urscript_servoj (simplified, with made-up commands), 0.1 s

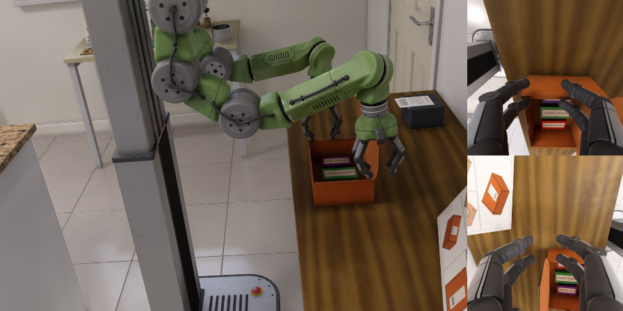R joints 3 -11 52 72 129 137 -54, 506 -222 173, 10 0 -99, -99 2 -10, 36, tips 19 -26 146, 18 26 147, -18 26 147, -18 -26 147. L joints -1 -29 52 77 150 123 -40, 402 134 87, 0 -22 -98, 100 -2 0, 49, tips 19 33 147, 18 -32 147, -18 -34 146, -18 32 146. Torso joints 819. Base. Camera 277 -1321 849, -9 87 -49, 99 5 -11
right: servoj([0.0608, -0.1853, 0.9015, 1.2568, 2.2502, 2.3845, -0.9384])
right: rq_move(183)
right: set_thumb([0.019, -0.026, 0.146])
right: set_index([0.018, 0.026, 0.147])
right: set_middle([-0.018, 0.026, 0.147])
right: set_ring([-0.018, -0.026, 0.147])
left: servoj([-0.0259, -0.5111, 0.9083, 1.3379, 2.6233, 2.1433, -0.6974])
left: rq_move(156)
left: set_thumb([0.019, 0.033, 0.147])
left: set_index([0.018, -0.032, 0.147])
left: set_middle([-0.018, -0.034, 0.146])
left: set_ring([-0.018, 0.032, 0.146])
set_torso([0.819])
set_base([0.000, 0.000, 0.0000])

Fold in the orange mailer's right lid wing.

right: servoj([-0.0160, -0.1625, 0.8879, 1.2507, 2.2361, 2.3926, -0.8708])
right: rq_move(203)
right: set_thumb([0.019, -0.021, 0.146])
right: set_index([0.018, 0.021, 0.147])
right: set_middle([-0.018, 0.021, 0.147])
right: set_ring([-0.018, -0.021, 0.147])
left: servoj([-0.0349, -0.5051, 0.8860, 1.3327, 2.6280, 2.1082, -0.6738])
left: rq_move(155)
left: set_index([0.018, -0.033, 0.147])
left: set_middle([-0.018, -0.031, 0.148])
left: set_ring([-0.018, 0.038, 0.148])
set_torso([0.818])
